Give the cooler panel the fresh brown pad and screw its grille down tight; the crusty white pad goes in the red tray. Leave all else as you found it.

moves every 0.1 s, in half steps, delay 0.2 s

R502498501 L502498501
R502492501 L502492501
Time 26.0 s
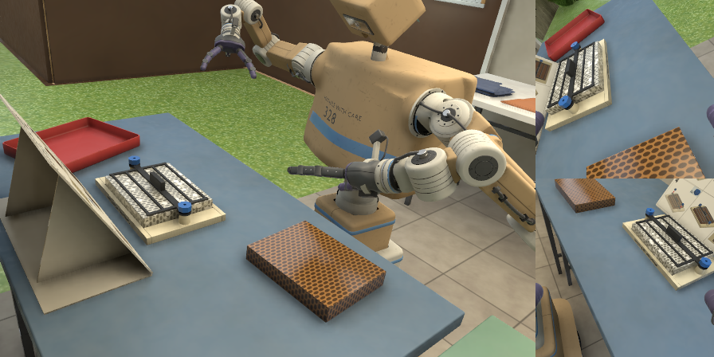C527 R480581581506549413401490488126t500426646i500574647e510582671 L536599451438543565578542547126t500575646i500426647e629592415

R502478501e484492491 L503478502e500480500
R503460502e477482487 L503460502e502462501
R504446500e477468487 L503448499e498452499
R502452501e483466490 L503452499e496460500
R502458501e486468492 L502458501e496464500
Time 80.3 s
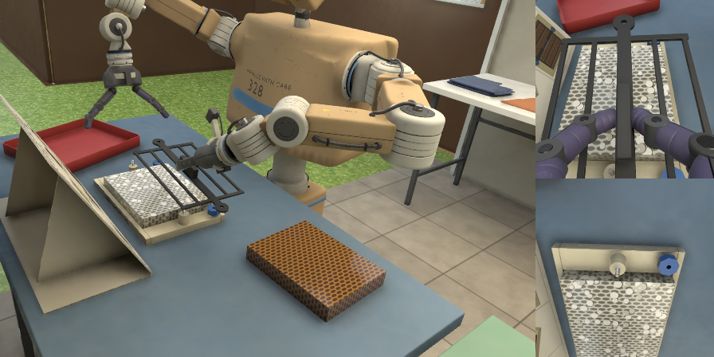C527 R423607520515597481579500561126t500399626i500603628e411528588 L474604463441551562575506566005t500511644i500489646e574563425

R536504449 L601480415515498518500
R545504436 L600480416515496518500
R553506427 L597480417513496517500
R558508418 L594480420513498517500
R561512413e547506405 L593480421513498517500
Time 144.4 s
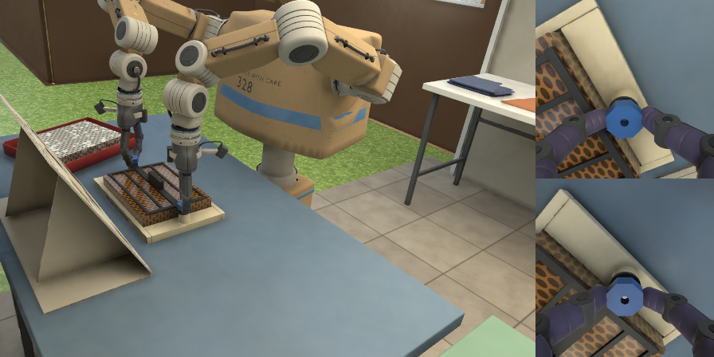C527 R426626513500600499525500597022t500481645i500519646e411535562 L467626462500600500514500401022t500519645i500481646e520532467

R503496502502626501500e506498494 L503496502500626500500e496504502
R503498502500628500500e502500497 L503498502500628500500e494504503
R503496502500624500500e501500498 L502498501500624500500e496502502
R502496501500626500500e499504497 L503496502499626502500e496504502
R502498501500624500500e501502498 L503498502499626502500e497504501
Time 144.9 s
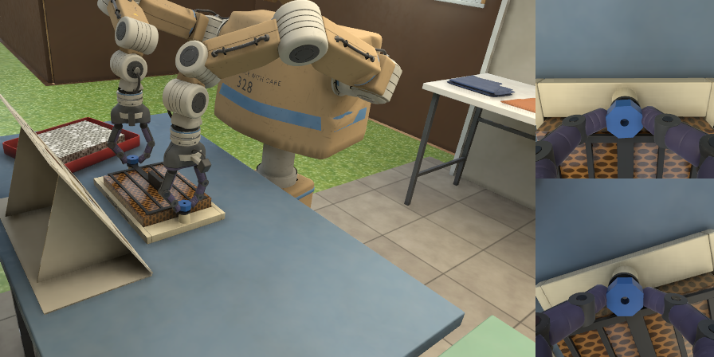C527 R426626513500600500598500521022t500481645i500519646e411536561 L467626462500600500418500443022t500519645i500481646e520532467

R502496501500624500500e501500498 L504498500499626502500e496506500
R502496501500626500500e499504497 L504496500498626499500e497506501
R502498501500624500500e501502498 L504496500498624499500e495508502
R503496502500626500500e500500500 L502498501500626500500
R503496502500626500500e501498498 L502498501500628500500e495502504
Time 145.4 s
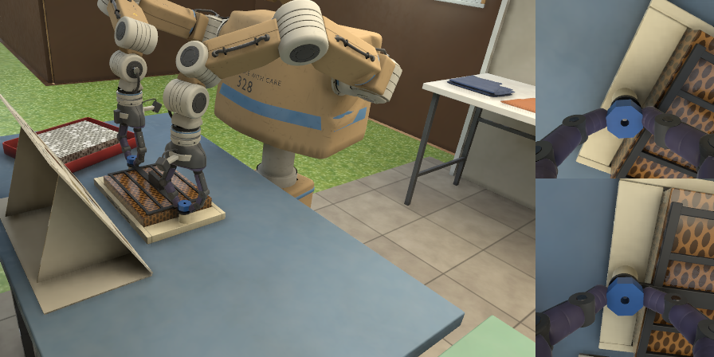C527 R426626513500600500562500422022t500481645i500519646e411536561 L467626462500600500413500549022t500519645i500481646e520532467

R502498501500624500500 L503496502500624500500
R502496501500620500500e497512498 L503498502500618500500
R502496501500578500500 L503498502500576500500
R503496502499530502500 L502496501500530500500
hold
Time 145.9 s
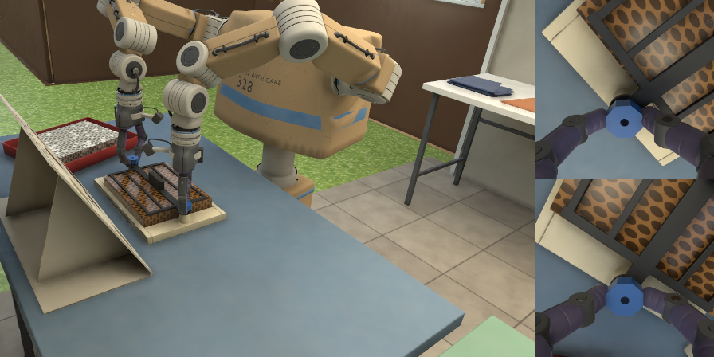C527 R426626513500600500452500413022t500481645i500519646e410538561 L467626462500600500512500599022t500519645i500481646e519530469

hold
R502496501
hold
Rt500508497i500489496 Lt500492497i500512496
Rt500501500i500499500 Lt500501500i500501500
Rt500498500i500502500 Lt500502500i500498500
Rt500496500i500504500 Lt500504500i500496500
R502496501500486500500 L503496502499488502500
R502496501500464500500 L503496502499464502500
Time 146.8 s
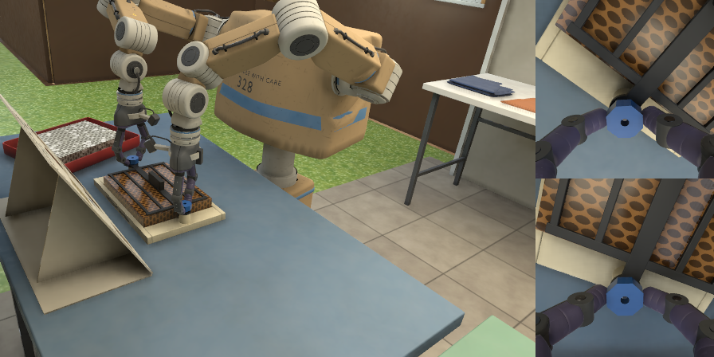C527 R426626513500600500447500415025t500479646i500521646e410538561 L467626462500600500518500598025t500521645i500479646e519530469

R503494502500432500500t500498500i500502500 L503496502502432501500t500502500i500498500
R503496502500402500500 L503496499502402501500i500498500
R503496502500384500500t500498501i500502501e511480497 L502496501500384500500
R502496501500376500500 L503496502500376500500t500501500
R501496503500376500500 L503496502500378500500
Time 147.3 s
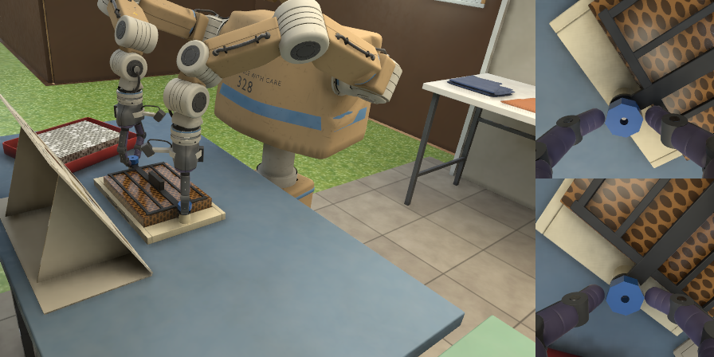C527 R426626513500600500488500401032t500475645i500524646e411536562 L467625462499600500474500597032t500525645i500476646e520532467

R502498501500376500500e514482496 L503498502500378500500
R502498501500376500500 L503500502500376500500i500499500
R503496502500376500500 L503498502500376500500e495518497
R503496502500376500500 L502498501501376498500
R503496502500374500500 L502498501500374500500e494508503
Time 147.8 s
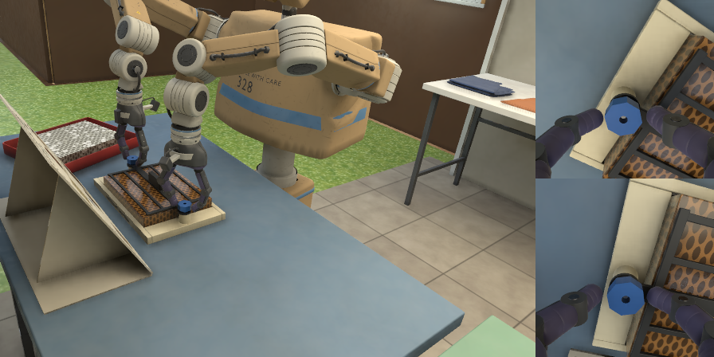C527 R426626513500600500583500445035t500474646i500526647e414530561 L467625462499600500402499521034t500526645i500475646e520538463

R502498501500376500500e507494495 L503498502500376500500e497498505
R502498501499374502500e501502498 L503496502500376500500e497494505
R502498501499378502500 L503498502500378500500e496504502
R502498501500374500500e499504497 L502498501500374500500e497506501
R502496501500376500500 L503498502502376501500e497504501
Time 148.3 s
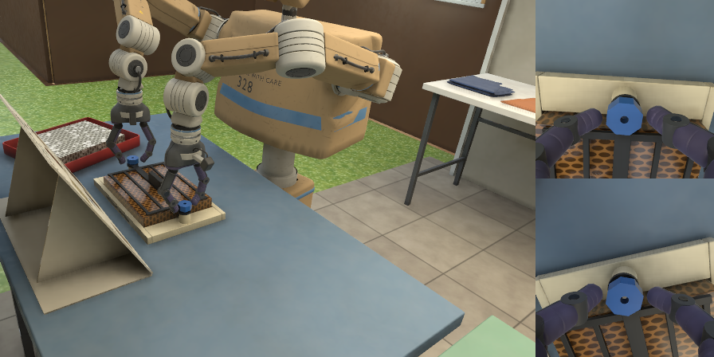C527 R426626513500600500587500550035t500474646i500526647e416527561 L467625462500600500437500422035t500526645i500474646e520539463

R501496503500376500500e497508498 L503498502502376501500e496500502
R501496503500378500500 L503496502500378500500e496504502
R502498501500374500500e499506497 L502496501500376500500e495504504
R502498501499374502500 L503498502500374500500e495502504
R503498502500376500500e497506498 L503498502500374500500e496500502
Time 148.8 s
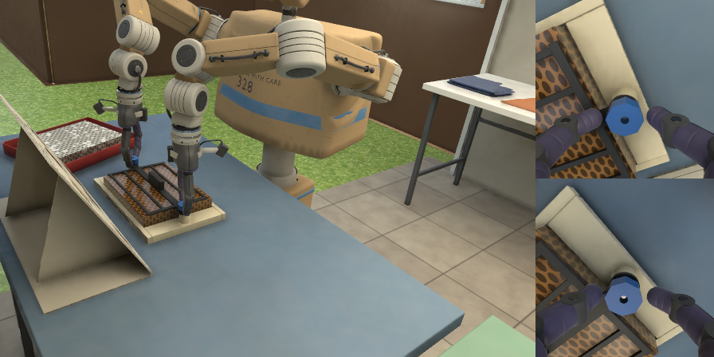C527 R426625513500600500495500600035t500474646i500526647e416527561 L467625462500600500541500409035t500526645i500474646e520539463

R503496502500374500500 L503498502502374501500e494504503
R502498501500374500500e498506499 L502498501502376501500e497506501
R502496501500376500500 L503498499500376500500e499502502
R502498501500378500500 L504496500500378500500
R502496501500400500500 L503496502500402500500
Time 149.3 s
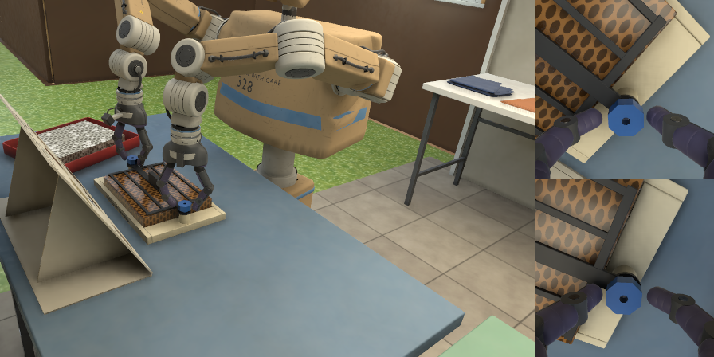C527 R426626513500600500404500529035t500474646i500526647e416527561 L467625462500600500600500507035t500526645i500474646e520539463

R503498502500446500500 L503498502500448500500
hold
hold
hold
R501498503t500506500i500495500 L503500502t500496500i500504500
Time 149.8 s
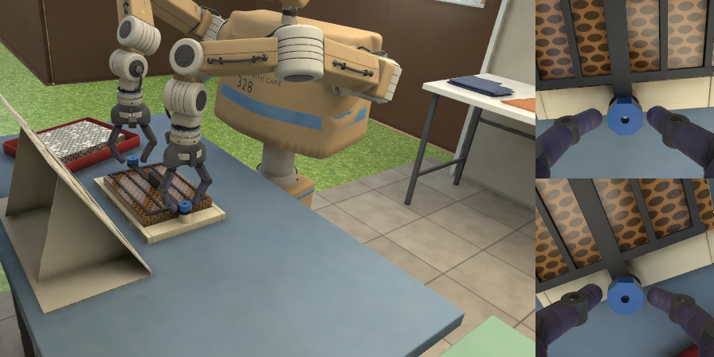C527 R426626513500600500404500473035t500474646i500526647e418525560 L467625462500600500581500559035t500526645i500474646e520541462

R501500503 L503502502
R502500501t500506500i500495500 Li500504500
R502498501500504500500t500502500i500495500 L503498502500504500500t500496500i500504500
R502498501500526500500t500504498i500495498 L502498501500524500500i500504500
R502498501500552500500t500515494i500480492 L502498501500550500500t500496500i500504500e498488508
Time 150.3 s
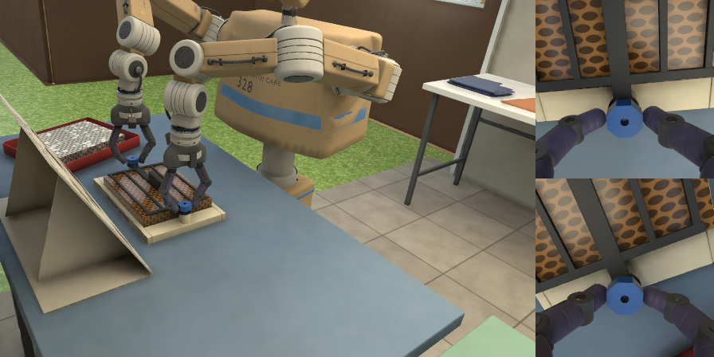C527 R426626514500600500403500474025t500479647i500521647e418525560 L467626462500600500581500558027t500522645i500478646e520541462

R502498501500586500500t500524488i500468483 L502498501499584502500t500496499i500507498
R502498501499610502500t500528486i500463479 L503496502500610500500t500485494i500522491
R502496501499624502500 L503498502500622500500t500476489i500535482
R502496501500626500500i500463480 L503496502500624500500t500474487i500538479e497474517
R502496501500626500500 L503496502500624500500i500538479
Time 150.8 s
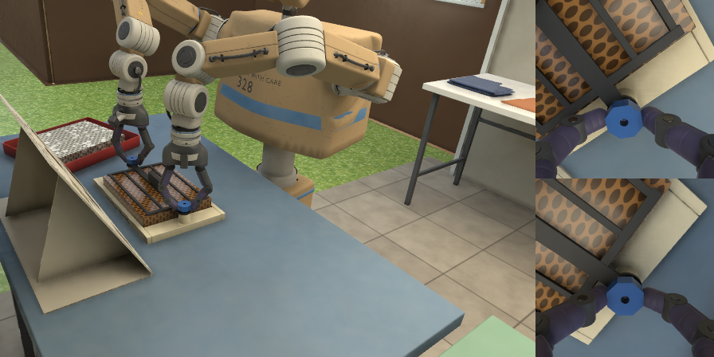C527 R426626513500600500413500549021t500481645i500519646e415529561 L467626462500600500599500486022t500519645i500480646e520537464

R501496503500624500500 L503496502500624500500t500474488
R502496504500626500500 L502496501500626500500e497492510
R503496502500626500500 L502496501500626500500e498500503
R502496501500626500500 L504496500499624502500e498504499
R502496501500626500500e496516495 L504496500499624502500e498506499
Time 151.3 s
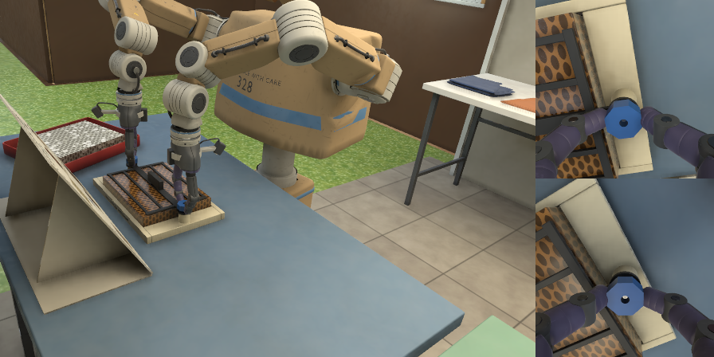C527 R426626513500600500507500600021t500481645i500519646e411535562 L467626462500600500530500405021t500518645i500481646e520532467

R502496501502626501500e503502495 L503496502498624499500e495506502
R503496502502626501500 L502496501498624499500e494506503
R503496502500626500500e502500497 L503496502500626500500
R503496502500616500500 L504496500500616500500e498500503
R502496504500576500500 L503496502499576502500
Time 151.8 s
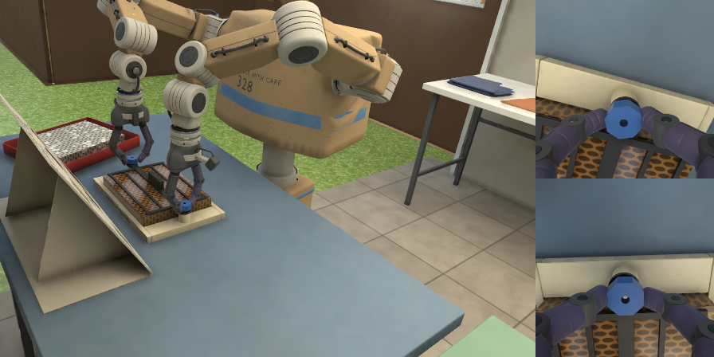C527 R426626513500600500588500548021t500481645i500519646e410537561 L467626462500600500437500422021t500518645i500481646e519533467

R502496501500530500500 L503498502499528502500
R502496501 L502496501500506500500
hold
hold
hold
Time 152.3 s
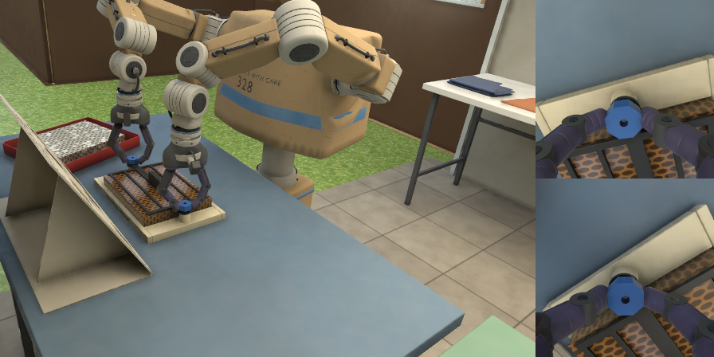C527 R426626513500600500600500505021t500481645i500519646e410538561 L467626462500600500409500457021t500518645i500481646e519532467

hold
L506496501
hold
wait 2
R501496503500524500500e504498498 L502496501500524500500e498506499
R501496503500548500500e504496498 L502496501500550500500
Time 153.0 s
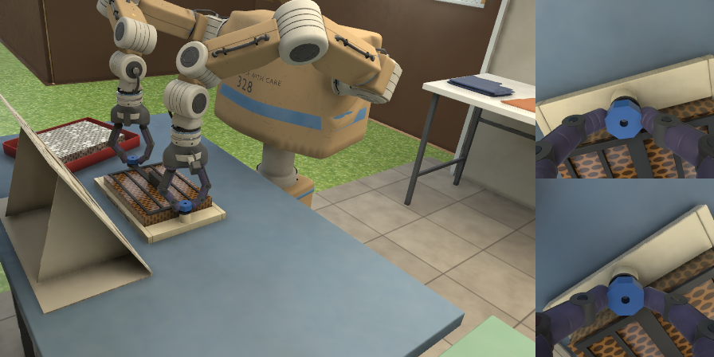C527 R426626513500600500600500505021t500481645i500519646e410537561 L467626462500600500410500457021t500518645i500481646e520532467

R501496503500558500500e506492497 L503496502499560502500e496502502
R502496504500556500500 L503496502499560502500e498504499
R502496501499556502500 L503496502500558500500
R500496500499552502500 L503496502500554500500e495506502
R502498501500492500500 L503498502500492500500e497504501
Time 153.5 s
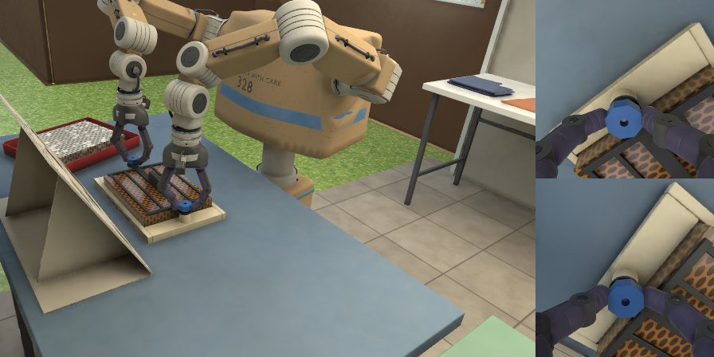C527 R426626514501600500592500461022t500481645i500520646e410536562 L467626462500600500400500504021t500519645i500481646e520532467

Rt500525488i500462478 Le497504501
hold
hold
hold
R503498502500520500500 L502496501500520500500e497510498
R503498502500540500500 L502496501500540500500
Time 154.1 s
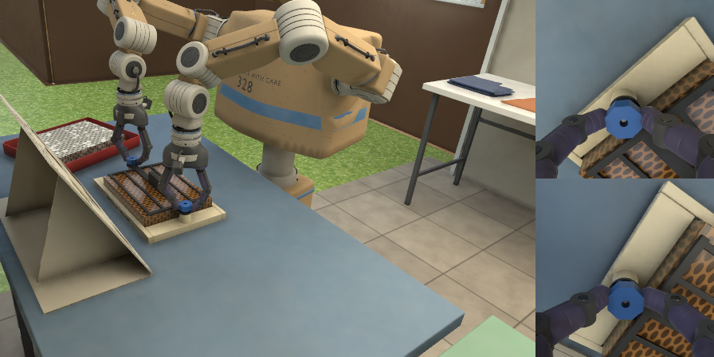C527 R426626514501600500593499464021t500482645i500519646e410536562 L468626462500600500400500501021t500518645i500481646e520532467

R504496500500548500500e504496498 L502498501499548502500
R503496502500544500500 L502498501499544502500
R503498502500528500500 L503496502500528500500e497504501
R502498501500512500500
hold
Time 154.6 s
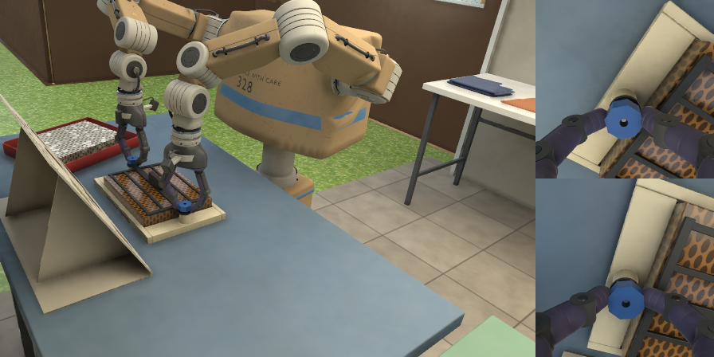C527 R426626514501600500579499438021t500482645i500519646e410536562 L467626462499600500405499530021t500519645i500481646e520532467

L502498504500502500500
R500496500499504502500t500527486i500460476 L502498504500506500500t500472486i500540477
R502496501499518502500t500529485i500458474 L503498502500520500500t500471485i500542475
R503498499500532500500 L503498502500532500500t500471484i500543474
R503498499500538500500e502502497 L503498502500538500500e498506499
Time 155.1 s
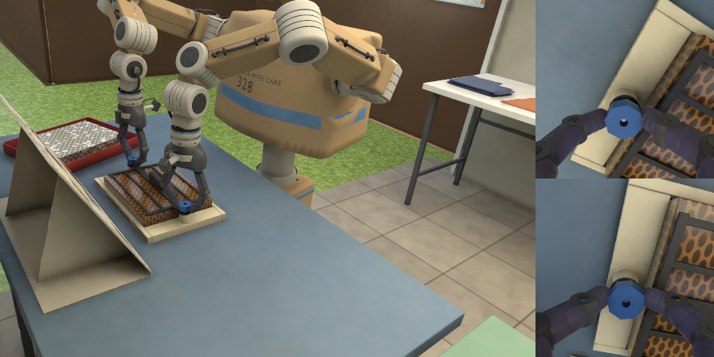C527 R426626514501600500575500434021t500482645i500519646e410537562 L467626462500600500407500536021t500518645i500481646e520532467

R503496499500538500500 L502498504500538500500
R503496499500532500500 L503496502500532500500
R503498499500526500500 L503496502500526500500
R500496500499518502500 L504498505500516500500
hold
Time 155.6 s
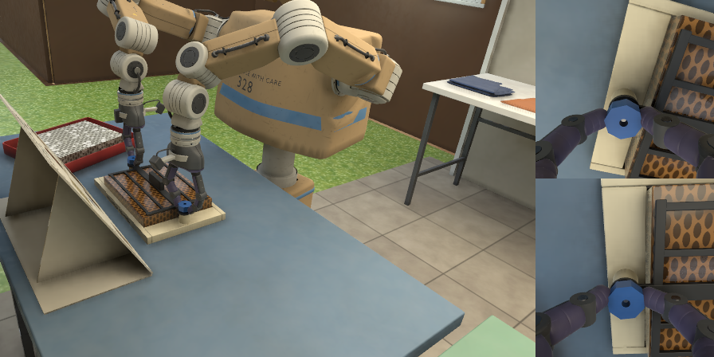C527 R427626514501600500555499416021t500482645i500519646e410537562 L467626462500600500419500559021t500518645i500480646e519532467

hold
R502498501500502500500
L503498502500500500500
hold
hold
hold
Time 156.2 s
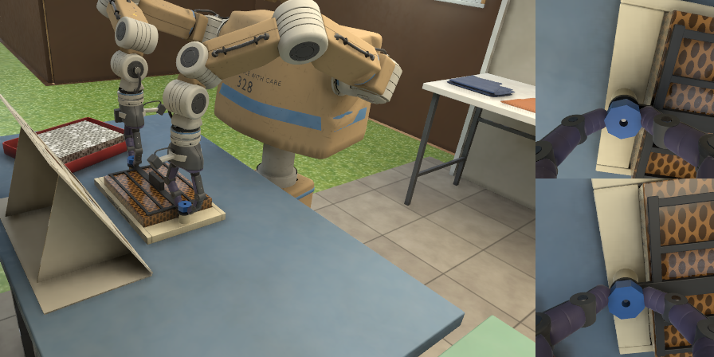C527 R427626514501600500549499413021t500482645i500519646e410537562 L467626462500600500422500563021t500518645i500480646e519532467

L502498501500500500500
hold
hold
hold
R502496501500502500500t500528486i500459475 Lt500473486i500541476
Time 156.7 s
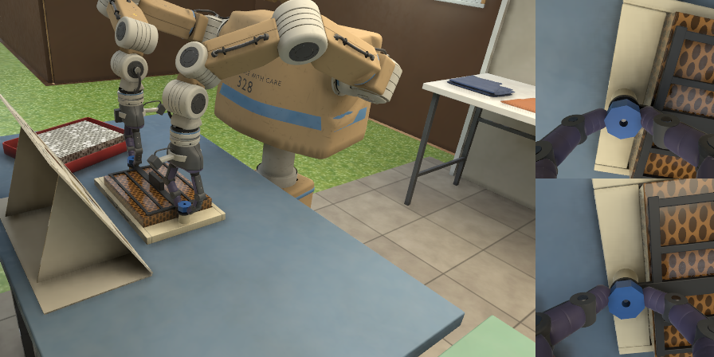C527 R427626514501600500550499413021t500482645i500519646e410537562 L467626462500600500421500562021t500518645i500480646e519532467

R502496501500496500500t500514495i500478491 L505498503500498500500t500486495i500522492
R502496501500488500500t500499500i500500501 L504496505502492501500t500501500i500500501
R502496501500488500500t500498500i500502500 L504496505502492501500t500502500i500498500
R502496501500494500500t500496500i500504500 L504496505500494500500t500504500i500496500
R502488501t500489500i500512500 L503482502t500512500i500489499
R502476501t500475500i500523500e509478500 L503464499t500526500i500477499
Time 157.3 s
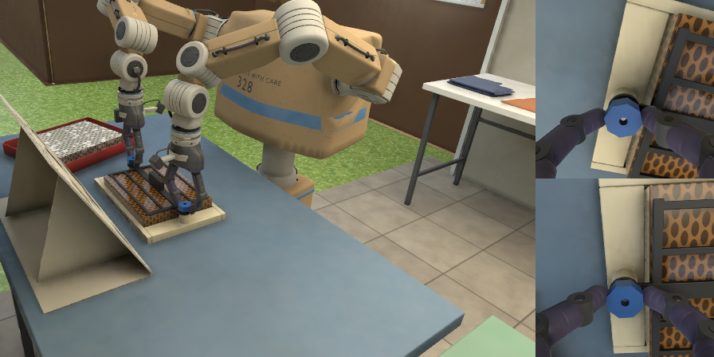C527 R427626514501600500556499417026t500479646i500521646e410537562 L467626462500600500419500558026t500521645i500478647e520532467

R503462502499500502500t500480500i500519500e514464503 L504444498t500520500i500481500
R504452505t500488500e514462508 L506432494498498503500
R506446510500496500500 L508436491494488515500t500502500i500496500
R505440516500490500500 L511448485490478529500
R509442526500476500500e512452527 L514458483487470539500
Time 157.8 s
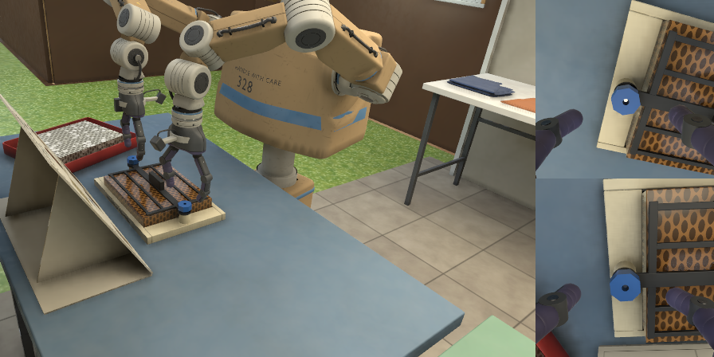C527 R427618514500600499556499417069t500456646i500542646e412531563 L468614461498600499417499556069t500544646i500458646e522526468

R512448536502464501500e513448535 L515462481489466544500
R511452545502456501500e508458539 L514464480490466547500
R512456548502456501500e501468542 L513464477491466548500
R511460545501460498500 L513468477495468550500
R510464540501464498500 L512470479497472546500
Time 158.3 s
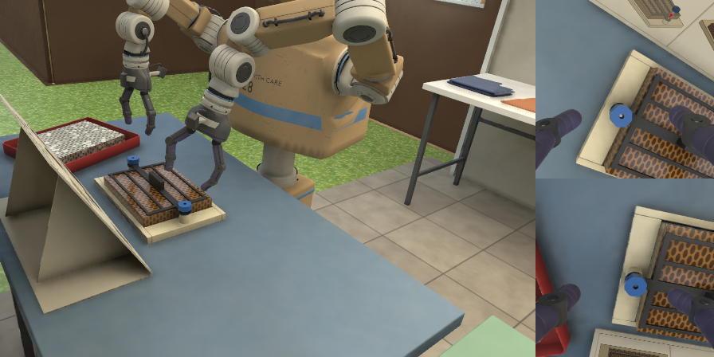C527 R428605523500600499577500436070t500456646i500543646e414519572 L470604456464592483410471533070t500544646i500457646e542519458

R508470534502470501500 L513472482500478541500
R507476529502476501500 L508476486501482535500
R505480524502482501500 L507484488500486528500
R505486516502488501500 L504488493499490518500
R504492509500494500500 L504492498500496509500
